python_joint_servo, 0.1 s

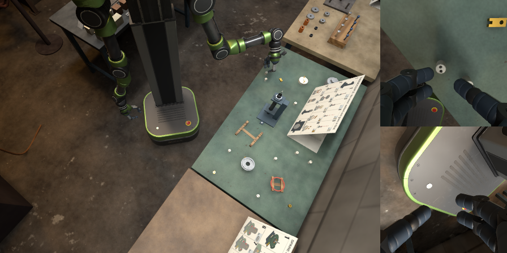R joints 101 -5 30 40 -41 95, 99 -252 465, -4 54 -84, -72 57 40, 29, tips 0 -24 145, 12 23 147, -12 23 146. L joints 97 14 83 41 -95 95, 99 697 808, 1 -1 -100, 99 12 1, 24, tips 0 21 145, 12 -20 146, -12 -20 146. Torso joints 642. Base. Camera 959 50 2042, -40 5 -92, 16 99 -2
right.servo_j([1.769, -0.091, 0.529, 0.693, -0.708, 1.662])
right.gripper.move(0.029)
right.move_thumb(0.000, -0.024, 0.145)
right.move_index(0.012, 0.023, 0.147)
right.move_middle(-0.012, 0.023, 0.146)
left.servo_j([1.687, 0.242, 1.446, 0.713, -1.663, 1.657])
left.gripper.move(0.024)
left.move_thumb(0.000, 0.021, 0.145)
left.move_index(0.012, -0.020, 0.146)
left.move_middle(-0.012, -0.020, 0.146)
torso.move(0.642)
base.move(0.000, 0.000, 0.000)

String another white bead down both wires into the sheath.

right.servo_j([1.769, -0.092, 0.531, 0.693, -0.708, 1.662])
right.move_index(0.012, 0.023, 0.146)
left.servo_j([1.691, 0.235, 1.424, 0.704, -1.613, 1.660])
left.move_thumb(0.000, 0.022, 0.145)
left.move_middle(-0.012, -0.021, 0.146)
